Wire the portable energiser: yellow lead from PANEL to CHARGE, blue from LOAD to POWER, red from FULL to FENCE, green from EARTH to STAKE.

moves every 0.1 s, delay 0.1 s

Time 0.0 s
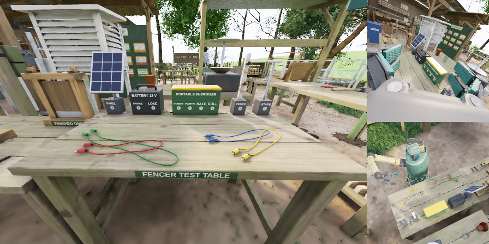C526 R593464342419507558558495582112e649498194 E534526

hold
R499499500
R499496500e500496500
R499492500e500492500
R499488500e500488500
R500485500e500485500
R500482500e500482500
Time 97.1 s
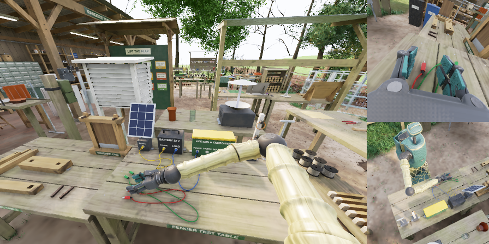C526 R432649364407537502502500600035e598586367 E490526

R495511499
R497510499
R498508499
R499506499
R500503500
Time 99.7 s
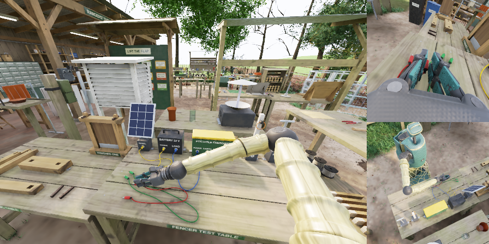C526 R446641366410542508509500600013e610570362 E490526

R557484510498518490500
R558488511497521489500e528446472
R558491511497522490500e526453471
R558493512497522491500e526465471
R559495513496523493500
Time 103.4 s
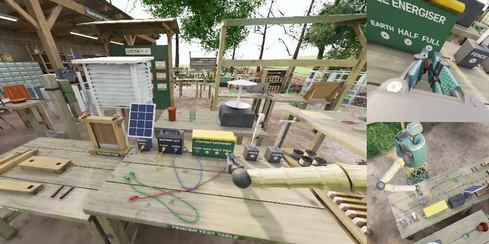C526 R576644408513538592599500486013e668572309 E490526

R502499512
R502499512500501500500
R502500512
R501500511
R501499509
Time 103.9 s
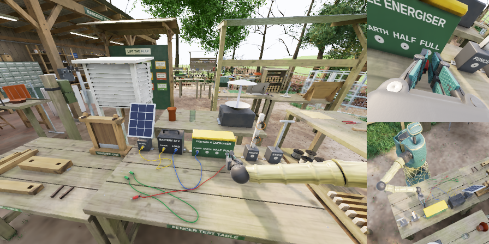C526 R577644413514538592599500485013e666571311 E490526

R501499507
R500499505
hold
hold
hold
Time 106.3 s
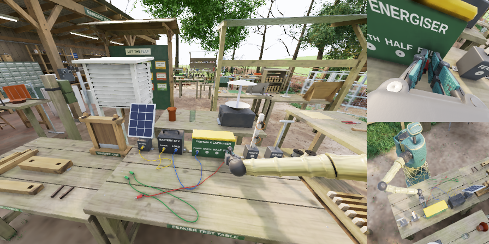C526 R578644423514540591599500485013e664569316 E490526

hold
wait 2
R501500505
R501500502
R500500500
R500500498
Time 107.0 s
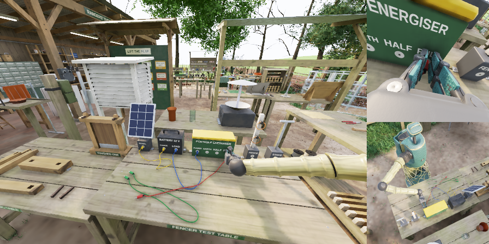C526 R578644422514539591599500485013e664569315 E490526

hold
hold
hold
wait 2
R500499498500500500515
hold
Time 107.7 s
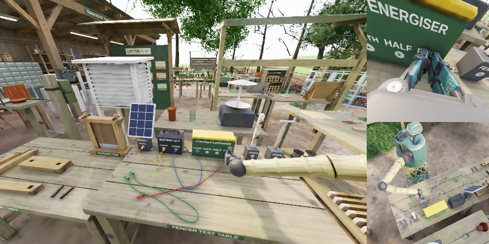C526 R578644422514538592599500485013e664569315 E490526

hold
hold
R497496495
R492489484
R482483473498496500500
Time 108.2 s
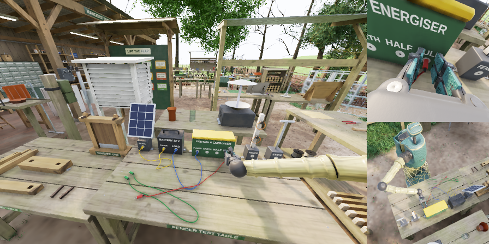C526 R578643420514538591599500485028e664569314 E490526

R469480465495490501500
R460481464492484501500
R456485468491480500500
R453489473490478499500
R454492476491477499500
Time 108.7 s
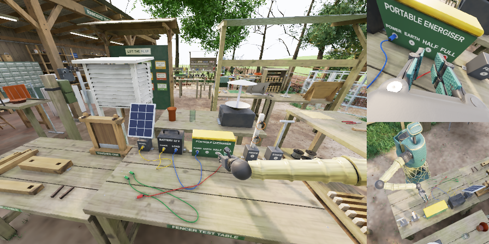C526 R557634402489550586599500513028e668565307 E490526

R454493478492476499500
R454495479493476498500
R453496480494476498505
R453498482495475498500
R453498481496475498510
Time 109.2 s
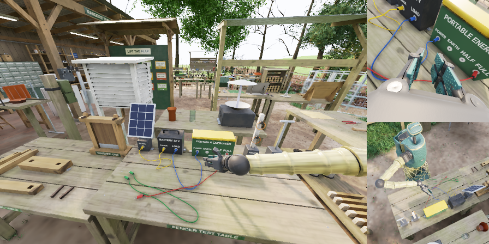C526 R536632391460560570587500550032e665558309 E490526

R454499482497475499500
R454500482498475499505
R453501482500475500500
R454501482500475501506
R454502482500475502500
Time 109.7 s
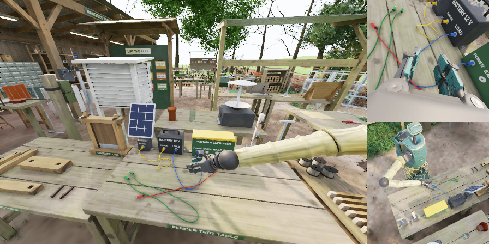C526 R509632380434563541553500585049e649540324 E490526

R454503483501475503506
R455504484501476504500
R456504484501476505505
R455505484501476506500
R455507485501476507503
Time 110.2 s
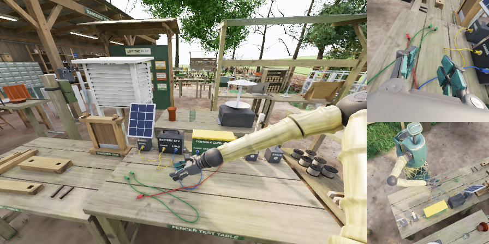C526 R485634371418556509511500599060e627531340 E490526

R455508485500477508500
R455509485499477509500
R453512485499477510500
R453515486498479510500
R453519487497483509500
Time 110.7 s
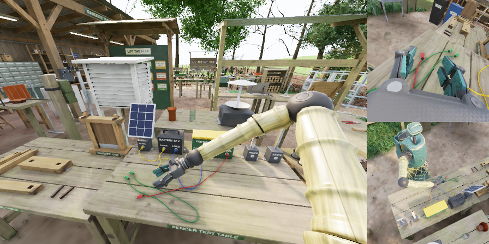C526 R461639363414543473470500595063e602539357 E490526

R462520489498489506500
R474520492499495503500
R487514496
R495507498
hold
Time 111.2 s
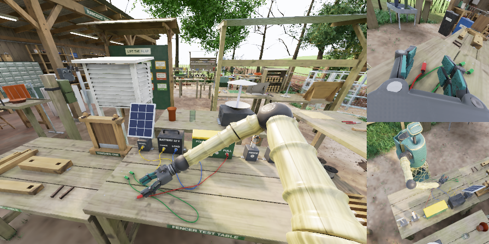C526 R449647359415537463460500592063e590549365 E490526

hold
hold
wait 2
R497502498500501500462
R494506496
R493510496500502500500
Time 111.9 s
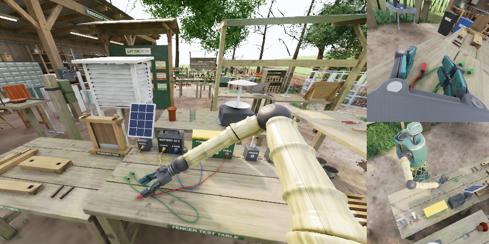C526 R448648359414537464461500592058e591550365 E490526

R493512496501503500500
R495512497
R497510498
R498509499
R499506500
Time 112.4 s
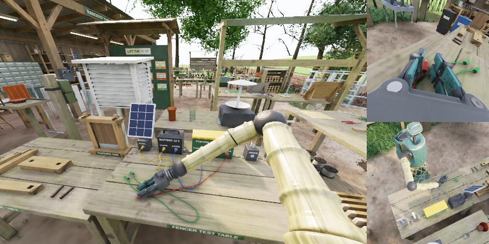C526 R445654357414537466464500593025e590558367 E490526

R500503500
hold
hold
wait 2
R500500500500500500475
hold
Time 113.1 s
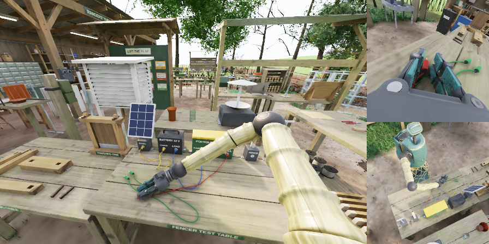C526 R445655357414537467464500593025e590559368 E490526

hold
hold
R502495499
R505486500
R514477501
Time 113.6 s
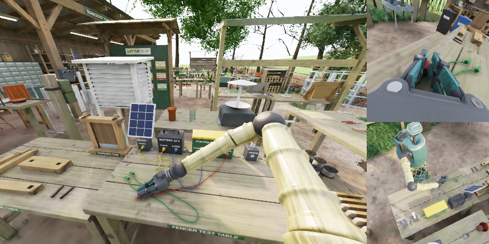C526 R446654357413537467464500593013e591557367 E490526

R528472503500501500500
R542473505500505500500
R552477506499509500500
R556481507499513500500
R558486507500516500500
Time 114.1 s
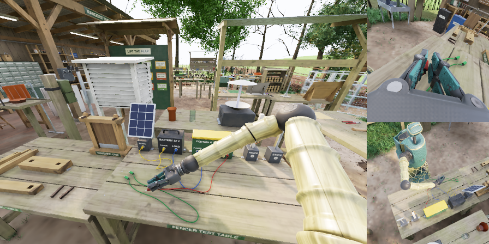C526 R463642359411537473471500596013e609547358 E490526

R557489507500518500500
R556491507500519500500
R553493507500519500500
R551495507500519500500
R550496507500519500500
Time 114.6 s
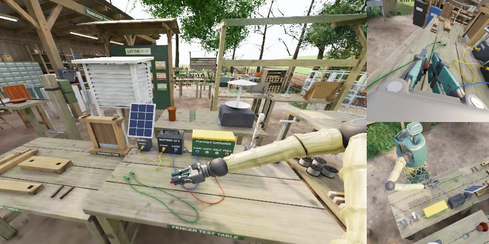C526 R493636364407537504504500600013e647554332 E490526

R549496507500519500500
R548497507500519500500
R550498508500520500500e538536436
R553498510500521500500
R555498510500523500500
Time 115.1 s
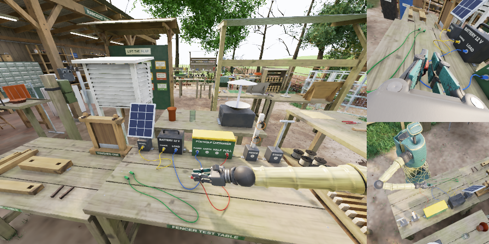C526 R521634368415537536539500592013e673572299 E490526

R557499511500524500500
R559500511500524500500
R559500512500524500500e510540439
R558501512500525499500
R558502513500525499500
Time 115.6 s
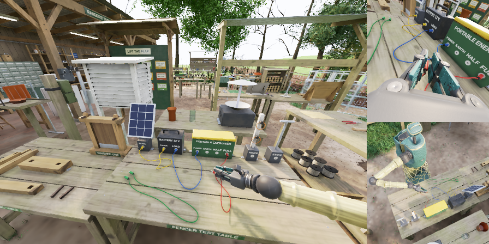C526 R552634374437537569574500567013e684593264 E490526

R558502515500525500500
R559503516500525500500
R560504517500525500500
R560506518500524499500
R559507520500523499500
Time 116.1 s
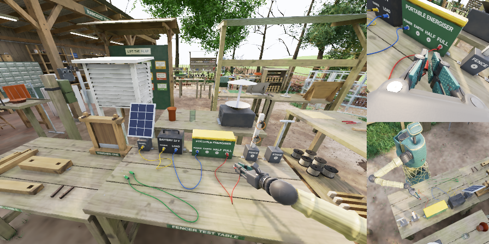C526 R583635382474538589596501528013e683609245 E490526

R557508522500522499500
R555510525500520499500
R549511527500516500500
R539512527500511500500
R525511524
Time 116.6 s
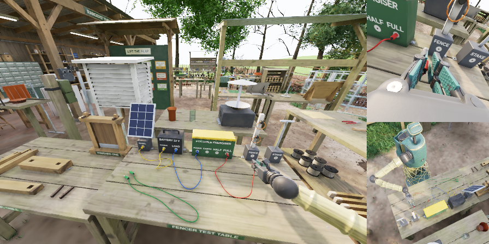C526 R613640394507538592600501492013e682614245 E490526

R512507518
R503503509
hold
R499499500
hold
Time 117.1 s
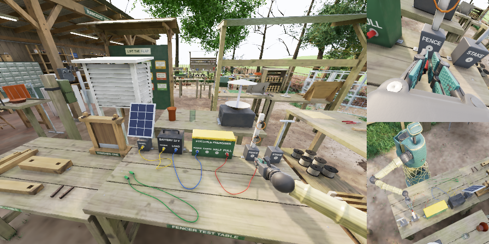C526 R620644402512538592599500487013e682611250 E490526

hold
R500499504
R501499509500501500500
R502499513500502499500
R503499514500503499500
R502499513500503500500
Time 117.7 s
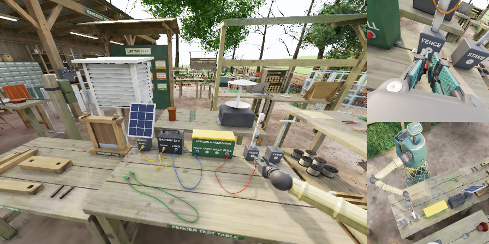C526 R621644405513537592599500486013e683608255 E490526

R501499512500503500500
R501499509
R501499506
R500499502
hold
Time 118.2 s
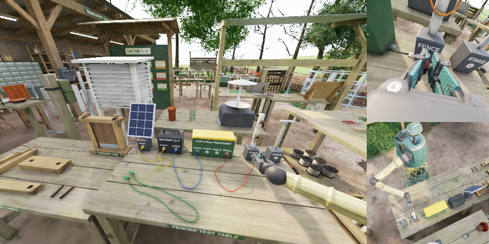C526 R622644411517538591598500482013e683601263 E490526

hold
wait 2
R499499502
R499499504
R499499506
R500500507
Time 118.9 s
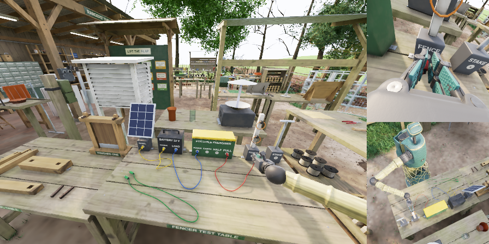C526 R622643412517537591598500482013e683599264 E490526

R501500507
R501499507
hold
R500499503
R500499502501500500500
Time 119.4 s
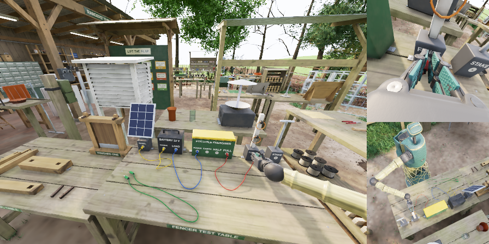C526 R622643415517538591598500482013e683595268 E490526

hold
hold
R500499505
R501499508
R501499510
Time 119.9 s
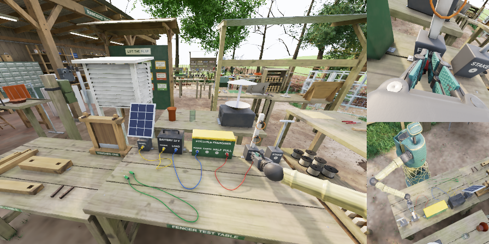C526 R622644416517538591598500482013e683593270 E490526

R502499511
R502499510
hold
R501499506
hold
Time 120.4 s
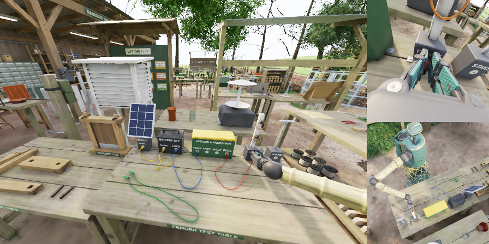C526 R623644418516539591598500482013e682591272 E490526

hold
R500499504
R500499502
R499499500
R499499498
hold
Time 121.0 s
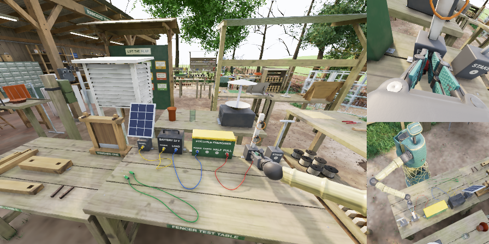C526 R623644417517538591598500482013e682592271 E490526

hold
hold
hold
hold
R498499499500500500515
hold
